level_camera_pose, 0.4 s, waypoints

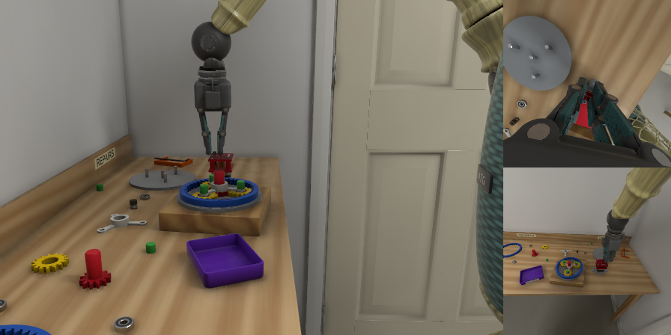R -88 202 989, 0 100 5, 100 0 8, 14. Camera 295, 0 25 97, 100 0 0
R478550497500600505600500508014

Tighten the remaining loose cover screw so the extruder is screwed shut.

R475551495496600503552500585014
